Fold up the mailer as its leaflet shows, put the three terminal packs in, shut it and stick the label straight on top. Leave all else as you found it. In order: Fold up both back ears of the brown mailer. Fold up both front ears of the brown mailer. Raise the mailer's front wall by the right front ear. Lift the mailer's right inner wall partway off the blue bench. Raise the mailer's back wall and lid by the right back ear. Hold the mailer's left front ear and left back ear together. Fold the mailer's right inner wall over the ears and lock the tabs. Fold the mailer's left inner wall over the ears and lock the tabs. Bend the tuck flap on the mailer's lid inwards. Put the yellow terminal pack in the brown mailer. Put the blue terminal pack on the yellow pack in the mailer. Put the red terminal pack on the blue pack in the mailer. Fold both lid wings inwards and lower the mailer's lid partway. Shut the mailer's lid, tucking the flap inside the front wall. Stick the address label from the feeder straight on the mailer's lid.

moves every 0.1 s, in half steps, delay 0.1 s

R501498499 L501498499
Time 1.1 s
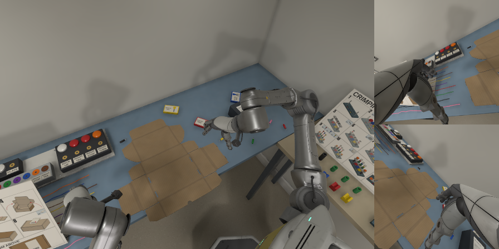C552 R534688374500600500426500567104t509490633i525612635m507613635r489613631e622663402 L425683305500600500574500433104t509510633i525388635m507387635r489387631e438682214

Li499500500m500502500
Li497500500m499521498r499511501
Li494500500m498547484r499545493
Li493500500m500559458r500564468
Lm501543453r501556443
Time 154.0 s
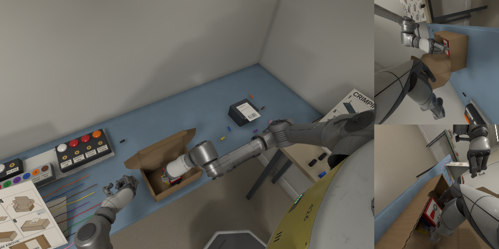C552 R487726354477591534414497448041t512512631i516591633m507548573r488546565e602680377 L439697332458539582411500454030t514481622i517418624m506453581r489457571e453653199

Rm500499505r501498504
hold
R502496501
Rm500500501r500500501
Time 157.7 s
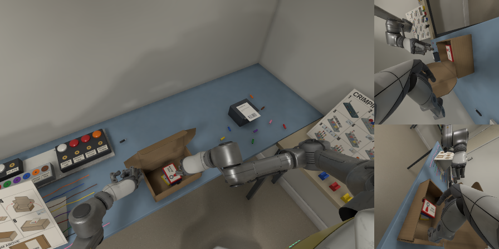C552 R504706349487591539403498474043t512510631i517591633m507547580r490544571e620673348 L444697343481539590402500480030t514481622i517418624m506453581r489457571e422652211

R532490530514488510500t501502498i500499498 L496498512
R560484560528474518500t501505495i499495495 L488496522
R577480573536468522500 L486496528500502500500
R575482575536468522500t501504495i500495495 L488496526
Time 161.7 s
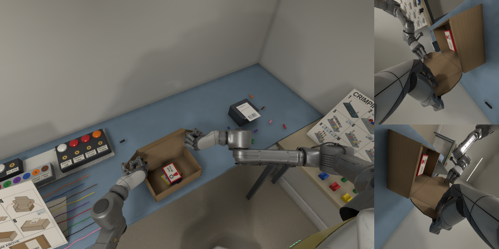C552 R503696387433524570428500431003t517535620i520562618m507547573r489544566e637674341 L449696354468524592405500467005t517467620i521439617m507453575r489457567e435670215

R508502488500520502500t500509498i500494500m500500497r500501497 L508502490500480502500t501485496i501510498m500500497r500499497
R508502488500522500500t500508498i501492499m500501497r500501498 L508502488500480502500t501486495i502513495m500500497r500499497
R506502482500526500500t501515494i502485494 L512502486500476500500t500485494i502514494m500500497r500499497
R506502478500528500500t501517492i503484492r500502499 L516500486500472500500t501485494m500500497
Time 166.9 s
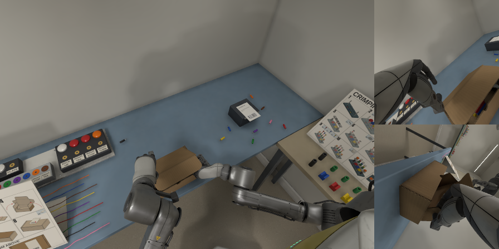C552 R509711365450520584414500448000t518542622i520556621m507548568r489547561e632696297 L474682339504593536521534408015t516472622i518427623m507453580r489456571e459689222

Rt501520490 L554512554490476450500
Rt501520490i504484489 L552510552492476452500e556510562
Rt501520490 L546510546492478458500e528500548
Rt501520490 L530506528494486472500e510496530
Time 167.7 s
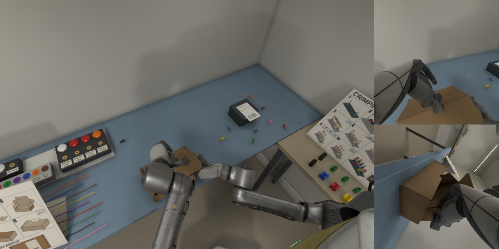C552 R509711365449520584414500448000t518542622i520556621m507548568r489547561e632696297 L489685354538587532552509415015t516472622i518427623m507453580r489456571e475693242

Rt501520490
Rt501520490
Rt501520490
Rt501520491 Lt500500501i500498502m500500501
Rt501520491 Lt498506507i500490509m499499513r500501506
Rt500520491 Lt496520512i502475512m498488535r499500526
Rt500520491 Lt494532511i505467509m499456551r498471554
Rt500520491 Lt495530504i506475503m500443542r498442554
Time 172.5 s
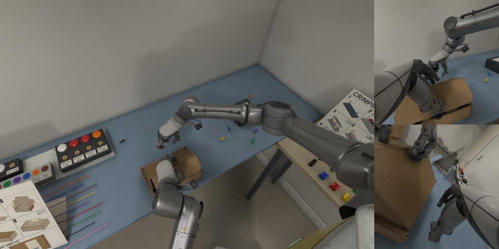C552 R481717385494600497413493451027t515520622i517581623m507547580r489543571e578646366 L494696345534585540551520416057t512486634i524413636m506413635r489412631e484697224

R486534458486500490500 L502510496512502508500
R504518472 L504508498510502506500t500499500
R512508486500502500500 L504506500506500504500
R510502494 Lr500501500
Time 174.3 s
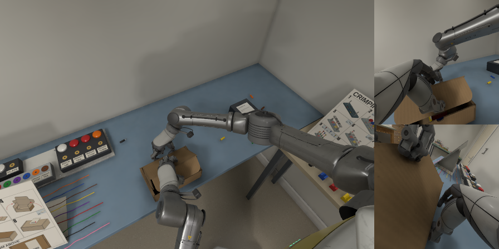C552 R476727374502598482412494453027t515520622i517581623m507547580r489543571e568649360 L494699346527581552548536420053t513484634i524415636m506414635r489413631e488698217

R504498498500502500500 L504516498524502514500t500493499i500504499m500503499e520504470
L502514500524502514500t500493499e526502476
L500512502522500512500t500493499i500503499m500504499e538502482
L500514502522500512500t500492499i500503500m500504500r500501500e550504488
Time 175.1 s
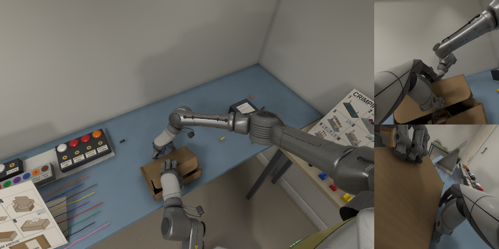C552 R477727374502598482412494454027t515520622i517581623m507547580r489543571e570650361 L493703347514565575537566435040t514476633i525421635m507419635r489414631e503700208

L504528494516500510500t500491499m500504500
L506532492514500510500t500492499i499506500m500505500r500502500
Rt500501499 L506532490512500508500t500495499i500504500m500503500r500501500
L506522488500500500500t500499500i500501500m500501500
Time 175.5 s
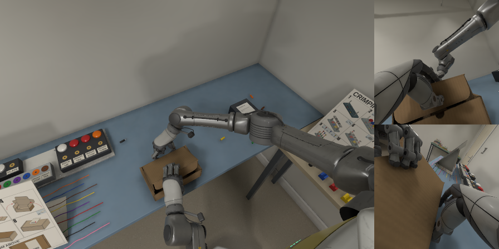C552 R477727374502598482412494454027t515520622i517581623m507547580r489543571e570650361 L494708346510556582532576444033t515472634i524424635m507422635r489416631e517699207

L506512488486500490500
L506500490478500486500i500499500m500500499
L506496490474500484500
L508498486472500484500t500501500r500499500
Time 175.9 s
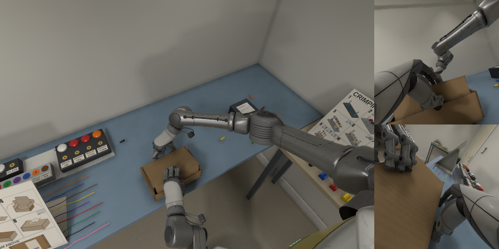C552 R477727374502598482412493454027t515521622i517581623m507547580r489543571e570650361 L495710344513562577536570438034t515472634i524423635m507420635r489416631e515699205

Rt500500501 L510504482474500486500t500503500i500498500m500499500r500498500
L512514480480500488500t499506500i500494500m500496500r500494500
L512520482484500490500t498509500i500493500m499494500r500492500
L510524484488500494500t499509500i500494500m499495500r500494500
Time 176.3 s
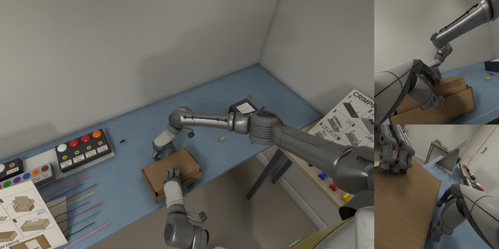C552 R477727374502598482412494454027t515521622i517581623m507547580r489543571e570650361 L497712340520574564543552427042t514475634i525419635m507414635r489411631e502699203

L508524488492500496500m499497500r500497500
L504524494494500496500t499504500
L502520498498500498500m499501500r499502500
L500512498m500502500r499504500
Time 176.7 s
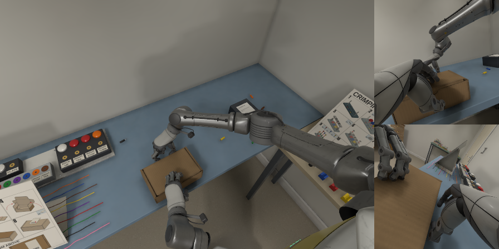C552 R477727374502598482412494454027t515521622i517581623m507547580r489543571e570650361 L499717338523577560545547424054t513483634i525415635m506410635r489404631e501699201

Lm500503500r499504500
L500502500r499506500
Lm500504500
Lr499507500
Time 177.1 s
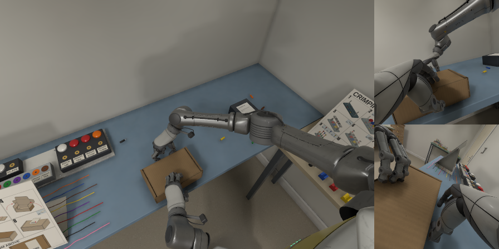C552 R477727374502598482412494454027t515521622i517581623m507547580r489543571e570650361 L499719338522576560544547424054t513484634i525415635m506412635r489405631e502699201

L502498498
R498494504 L502486498r499507500
R494488518 L502464498498502500500
R498474526 L498452506498508504500t500498500i500503500m500503500r500502500
R514460526e510474518 L492454514494520508500t501494500i500506500m500506500r501502500
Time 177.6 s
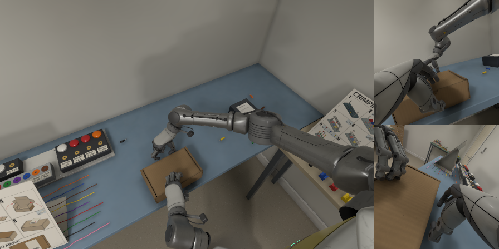C552 R476726375502598482412493454027t515521622i517581623m507547580r489543571e568649361 L499717338522577560544547424053t513484634i525415635m506414635r488411631e500699201

R530448524e536474532 L490466520490530512500t501491500i500510500m500509500r501505500
R538444524e548476530 L490480522490536514500t502490500i500506500m500510500r500508500
R546446524500502504500t500503500i500497500e560482530 L492488522490536516500t500494500m500501500r500510500
R556446524500506506500t501505500i501495500 L490488522490536516500t500502500m501500500r500501500
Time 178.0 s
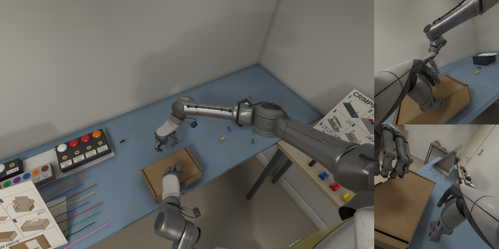C552 R480718381502598482412494454027t515521622i517581623m507547580r489543571e575644366 L497709341526581552529545416039t514477634i525423635m506421635r489415631e473694209

R574452522500514512500 L490488522490536514500t500501500i500503500m500502500r500501500
R590458519502520520500t501505500i501496500 L490490522488536514500t500498500r500503500
R604470515502526528500t500505499i500495499m500500499r500500499 L492490522488536516500t501489498i500505499m500502499r500506500
R612480511502532534500t500501500i499499500m500501500r500501500e672518481 L492490524490536516500t500501500i500500501m500501500r500501500
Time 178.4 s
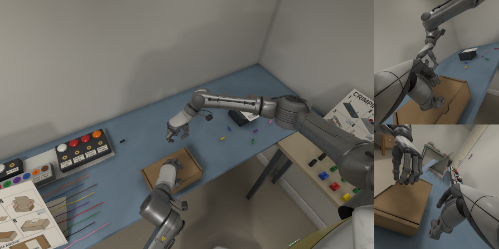C552 R492707386495599484409488460020t515525622i518576623m507547580r489543571e598642372 L495708345528587539501541409035t514476634i525425635m507424635r489420631e447681223

R616486507502534536500t500504499i500496499r500501500 L492490524490536514500t500500501i500500501r500501500
R616486507504534536500t500499500i500501500m500500501r500500501 L490488522490534514500t500496499i500503499m500502500r500502500
R614488507504536536500 L488490522488534514500t502480495i499511497m500506499r500503500
R612490505504536536500i500501501 L490490522488536514500t500500501i500499500m500501500
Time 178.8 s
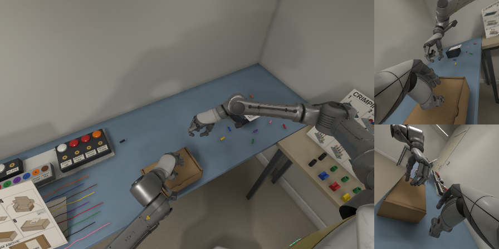C552 R517702390466594492408465483014t516529622i518572623m507547580r489544571e635645365 L493707350526594524470531410028t515472634i525427635m506426635r489424631e429661239

R612490505504536536500 L490490522490536514500t499506502m500499501
R612490507504534536500 L492490522490534514500
R610490507504534536500 L490490522488534516500
R610492507504536536500 L490490524488536516500
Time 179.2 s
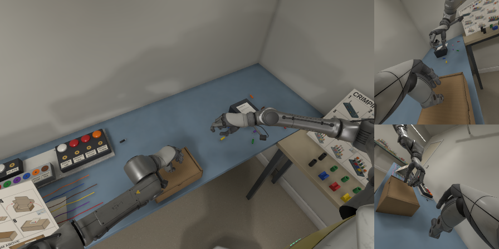C552 R539699392443582507418443503017t516527622i518574624m507547581r489544572e661649347 L491705355520597511446520419027t515470634i525427635m506427635r489426631e421637258

R612496509504538536500e539596344 L486490528488534516500t500501500
R612500513504540532500 L482492534490534516500
R608508521506544526500 L480498540490532514500
R602516527504548518500 L478502546492526510500
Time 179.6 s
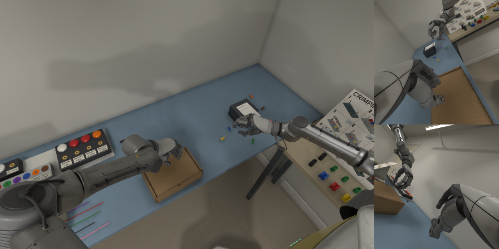C552 R559697394430567523435426518017t516527622i518574624m507547581r489544572e672666316 L488705360511599501428508431028t515472634i525427635m506427635r489426631e426611280

R594526533502550510500 L474510546494518506500
R586532539502552504500e488528436 L472512546496508504500
R584536543500552502500e486522454 L472516542498502502500
R584536545500552502500e484520464 L472514542
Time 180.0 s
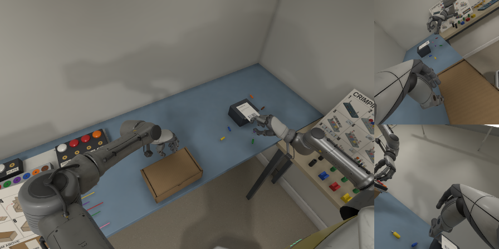C552 R581701403437559551454419537017t516527622i518573624m507547581r489544572e670675296 L482706371504600494417500444029t515472634i525427635m506427635r489426631e433617287

R572542544500548500500e470530474 L480512530
R550554540500538498500e446544482 L490504514
R526550530500524498500e442544490
R512534516500514500500e458528498
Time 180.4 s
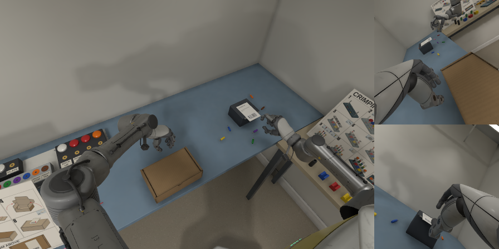C552 R597709413455558568468419549017t516527622i518573624m507547581r489544572e664681290 L478709378504600493417500445029t515472634i525427635m506427635r489426631e438622291

R506518504500508500500
R504506500
hold
hold
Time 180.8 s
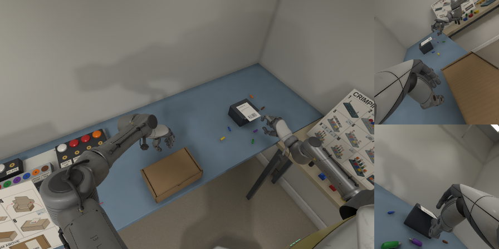C552 R598714416459558570471419551017t516527622i518573624m507547581r489544572e658685289 L478709378504600494417499444029t515472634i525427635m506427635r489426631e438622291

hold
hold
hold
R496498496 L498498494
hold
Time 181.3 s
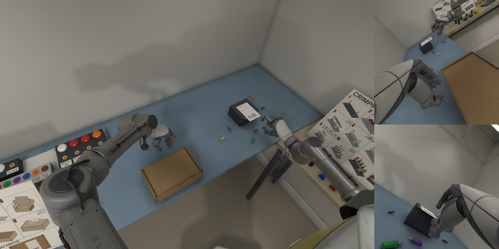C552 R598714416460558570471419551017t516527622i518573624m507547581r489544572e659685289 L478709378504600494417499444029t515472634i525427635m506427635r489426631e438622291

hold
hold
Rt500500501i500502501
Rt498494507i498510508
Rt496481512i498524512
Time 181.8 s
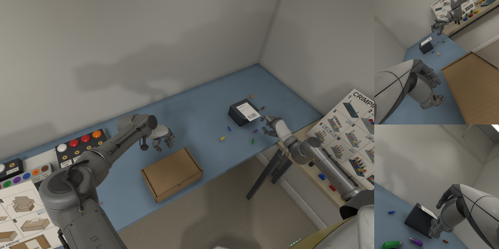C552 R598714416460558570471419551017t516527622i518575624m507547581r489544572e659685289 L477709378504600494417499444029t515472634i525427635m506427635r489426631e438622291

Rt494468510i499529509
Rt495470504i501524503
Rt497481500
Ri500508499
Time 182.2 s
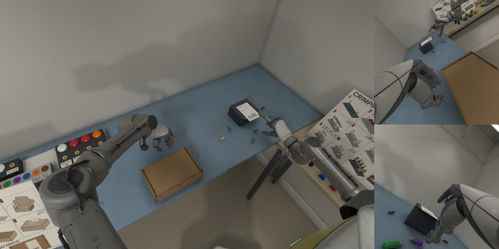C552 R598714416460558570471419551065t510496634i516607635m507547581r489544572e659685289 L477709378504600494417499444029t515472634i525427635m506427635r489426631e438622291

Rt500496499
hold
Li500499500
Lt499507501i500491502m499507495r500503499
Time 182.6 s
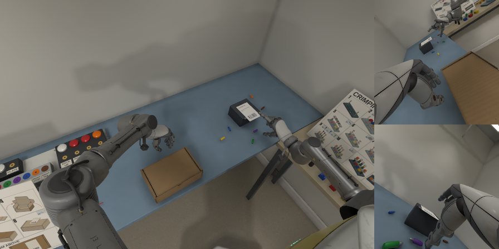C552 R598714416460558570471419551073t509490633i516612634m507547581r489544572e659685289 L477709378504600494417499444029t515472634i525427635m506427635r489426631e438622291

Lt497520502i497478502m499520479r499518488
Lt495531500i494468500m500524461r500530467
Lt496527499i493471497m501517458r501527448
Lt497521497i494482497m501506467r501513457
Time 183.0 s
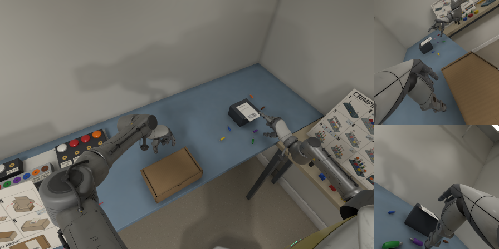C552 R598714416460558570471419551074t509490633i516612634m507547581r489544572e659685289 L477709378504600494417499444054t511495636i521399637m506450606r488451609e438622291

Lm501502483
Lm500501492r500500492
Lr500499495
hold
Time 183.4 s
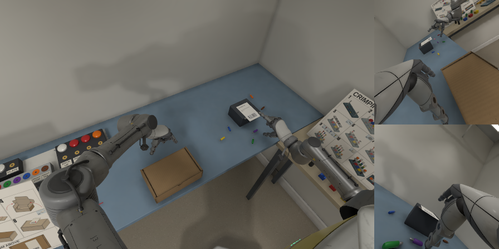C552 R598714416460558570471419551074t509490633i516612634m507547581r489544572e659685289 L477709378504600494417499444072t509510633i516389635m507453581r489458575e438622291

hold
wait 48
R500496498t501506501i500494501 Lt501495501i500503501
R500496500t501510501i500490501 Lt501492501i500507501
R500498502t502512501i500488501 Lt502489501i500510501
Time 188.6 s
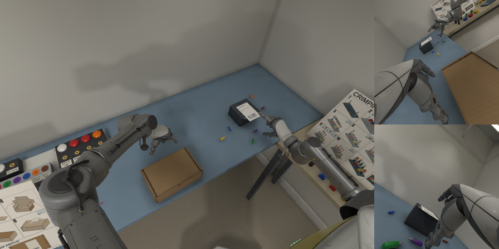C552 R598714416460558570471419551069t509493633i516608635m507547581r489544572e659685289 L477709378504600494417499444069t509508634i516391635m506453580r489457572e438622291

R500500502t502511500i500489500 Lt502490500i500510500
R498502500t502511500i500490500 Lt502491500i500510499
R498502500t502511500i500489500 Lt502491497i500510496
R500500500t502511500i500489500 Lt502490493i500510492
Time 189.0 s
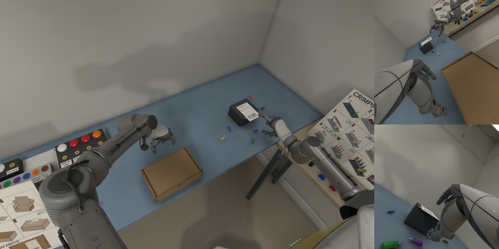C552 R598715417460558570471419551047t511507634i516594635m507547581r489544572e658685290 L477709378503600494417499444050t511495634i516405635m506453580r489457572e438622291

R500500502t502511500i500489500 Lt503490490i500510490
Rt502510500i500489500 Lt502490490i500509491
R498500500t501509500i500489500 Lt502490494i500509495
R498500500t501507500i500495500 Lt502491497i501510498
